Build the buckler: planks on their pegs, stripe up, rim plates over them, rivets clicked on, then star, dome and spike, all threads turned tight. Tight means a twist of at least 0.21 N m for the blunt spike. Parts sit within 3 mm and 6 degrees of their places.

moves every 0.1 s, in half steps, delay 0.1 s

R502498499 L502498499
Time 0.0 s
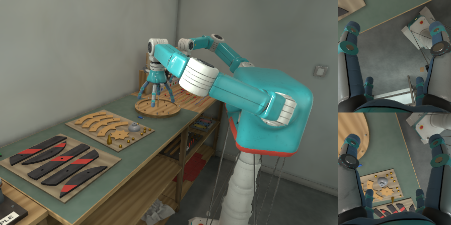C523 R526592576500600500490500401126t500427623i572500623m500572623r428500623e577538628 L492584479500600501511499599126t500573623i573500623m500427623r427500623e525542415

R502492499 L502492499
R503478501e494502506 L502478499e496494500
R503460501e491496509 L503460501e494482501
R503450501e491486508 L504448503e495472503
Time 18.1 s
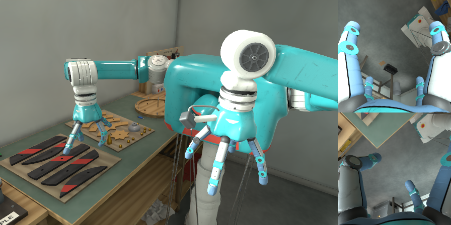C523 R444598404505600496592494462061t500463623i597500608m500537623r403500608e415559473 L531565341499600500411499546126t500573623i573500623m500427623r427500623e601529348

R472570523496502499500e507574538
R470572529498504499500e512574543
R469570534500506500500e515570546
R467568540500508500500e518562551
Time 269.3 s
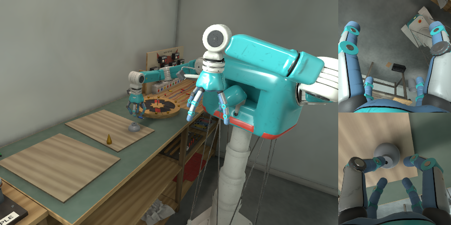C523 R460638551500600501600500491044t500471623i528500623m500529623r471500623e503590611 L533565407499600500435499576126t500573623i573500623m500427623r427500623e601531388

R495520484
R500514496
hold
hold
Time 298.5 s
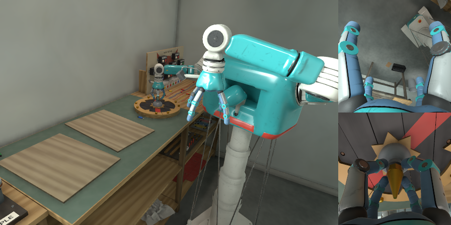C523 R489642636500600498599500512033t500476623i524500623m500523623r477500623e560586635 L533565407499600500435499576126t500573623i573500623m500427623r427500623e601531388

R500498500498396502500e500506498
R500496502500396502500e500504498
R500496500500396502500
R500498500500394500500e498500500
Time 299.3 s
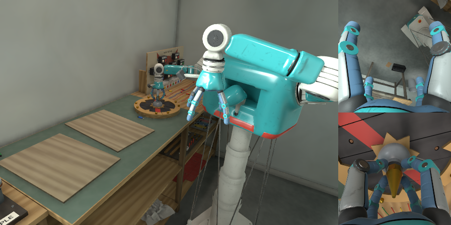C523 R489642636500600498490502599033t500476623i524500623m500523623r477500623e560587634 L533565407499600500435499576126t500573623i573500623m500427623r427500623e601531388

R500498500500394502500e500500500
R500496502500394500500e498504498
R500498500498396500500
R500498500498420500500
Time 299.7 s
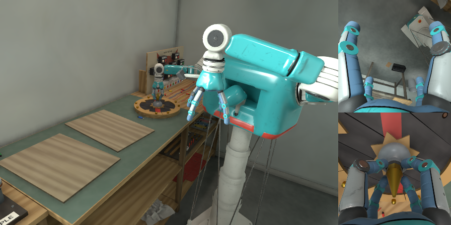C523 R489642636500600498423502564033t500476623i524500623m500523623r477500623e560587634 L533565407499600500435499576126t500573623i573500623m500427623r427500623e601531388

R500498500500460500500
hold
hold
hold
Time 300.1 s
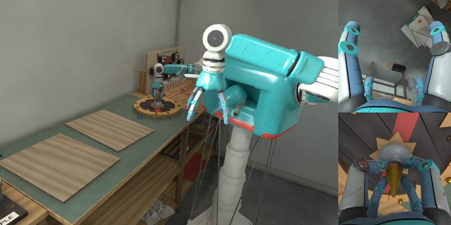C523 R489642636501600498408502540033t500476623i524500623m500523623r477500623e560584635 L533565407499600500435499576126t500573623i573500623m500427623r427500623e601531388

R502498502500504502500t500505500i496500500m500496500r504500500
R502498502500508500500
R500498500500508500500i496500500m500495500r504500500
R500498500500514500500t500505500i496500500m500495500r504500500
R500498500500548500500t500500501i496500500m500496500r504500500e501518494
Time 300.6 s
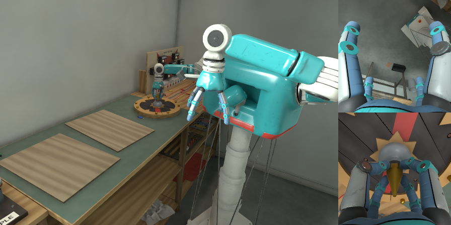C523 R489642636501600498410501544026t500481623i520500623m500520623r480500623e560584635 L533565407499600500435499576126t500573623i573500623m500427623r427500623e601531388

R500498500500584500500t500502499i498500499m500498499r502500499
R500498500500600498500t500506496i492500496m500491495r508500496e499532488
R500498500500604498500t500510494i488500494m500487493r513500493
R500498500500606500500
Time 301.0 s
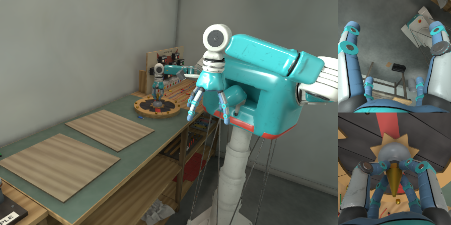C523 R489642636501600498444502583023t500482623i518500623m500518623r482500623e560589634 L533565407499600500435499576126t500573623i573500623m500427623r427500623e601531388

R500496500500606500500t500509496e499534484
R500496500500606498500
R500496500500606498500i489500495m500487494e492534483
R500496500502604498500t500510495i488500494m500486493r514500493e495520490
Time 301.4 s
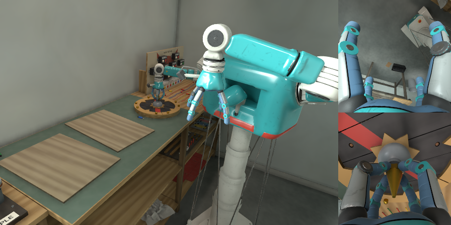C523 R489643636500600498518502598021t500482622i517500622m500517622r482500622e560595631 L533565407499600500435499576126t500573623i573500623m500427623r427500623e601531388

R500496500502604498500i487500494m500485493r515500493e497510494
R500496500500604500500t500511495i486500493m500484492r516500492e500500500
R500496500500606500500i485500493
R500496500500606498500t500512494i484500492m500482491r517500491e500496502
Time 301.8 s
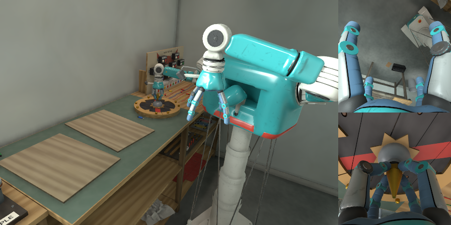C523 R489643636500600498582501557021t500483622i517500622m500517622r482500622e560598629 L533565407499600500435499576126t500573623i573500623m500427623r427500623e601531388

R500496500500604498500
R500496500500604498500e500496502
R500496500500604500500e500496502
R500496500502606498500e500494504
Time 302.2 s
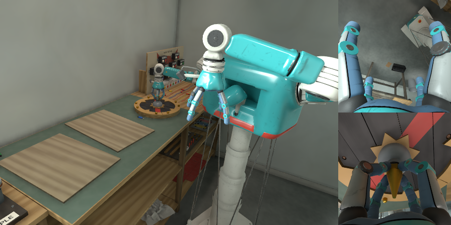C523 R489643636501600498599499484021t500483622i517500622m500517622r483500622e559599629 L533565407499600500435499576126t500573623i573500623m500427623r427500623e601531388

R500496500500606498500e498502500
R500496500500606498500e498500500
R500496500500606500500e498504498
R500496500500604500500e498500500
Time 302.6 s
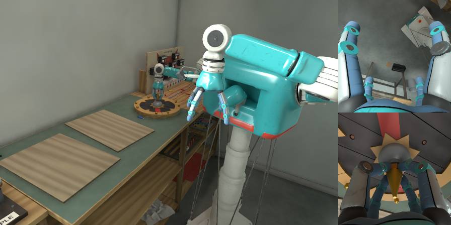C523 R489643636501600498559498419021t500483622i517500622m500517622r483500622e559598629 L533565407499600500435499576126t500573623i573500623m500427623r427500623e601531388

R500496500500604498500e498496502
R498496500500606498500e498498500
R498496500500604498500e498500500
R500496500500604500500e498504498
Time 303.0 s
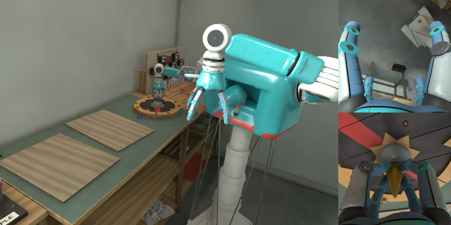C523 R489643636501600498485498401021t500483622i517500622m500517622r483500622e559598629 L533565407499600500435499576126t500573623i573500623m500427623r427500623e601531388

R500496500500606498500e500496502
R500496502500606498500
R500496502500598500500
R500496502500562500500
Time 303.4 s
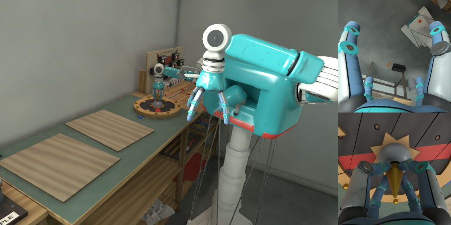C523 R489643636501600498420499440021t500483622i517500622m500517622r483500622e559599629 L533565407499600500435499576126t500573623i573500623m500427623r427500623e601531388

R500496502500524500500
hold
hold
R500496500500496500500t500509496i488500494m499486493r512500494
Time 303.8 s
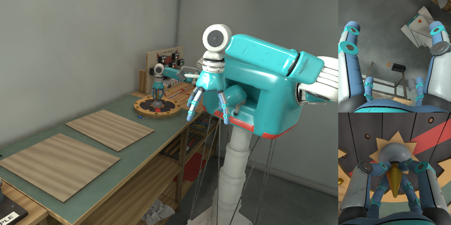C523 R489643636500600498406499465021t500483622i517500622m500517622r483500622e559602627 L533565407499600500435499576126t500573623i573500623m500427623r427500623e601531388

R500496500500492500500t500503499i496500498m500495498r504500498
R500496502500490500500t500499500i501500500m500501500r499500500
R500496502500484500500t500498500i502500500m500502500r498500500
R500496500500452500500t500497500i503500500m500503500r497500500
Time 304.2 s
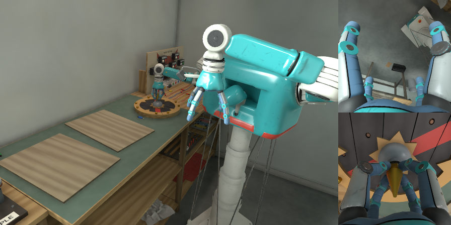C523 R489643636500600498408499461023t500482623i518500622m500518623r482500622e559601627 L533565407499600500435499576126t500573623i573500623m500427623r427500623e601531388

R500498500500416500500m500503500r497500500
R502498500500398502500i502500500r498500500
R502498500500396502500i501500500
R502498500500396502500
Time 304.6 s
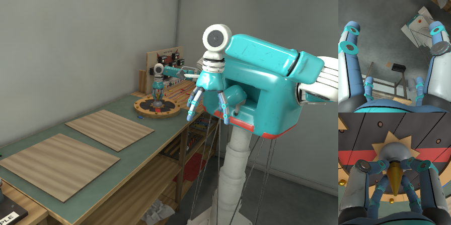C523 R489642636500600498440499420028t500479623i521500623m500521623r479500622e560595631 L533565407499600500435499576126t500573623i573500623m500427623r427500623e601531388

R500498500498396500500t500499500i501500500m500502500r499500500
R500498500498396500500t500498500r498500500
R500498500500394502500i502500501r498500501
R502498502500394502500r498500501e502494502
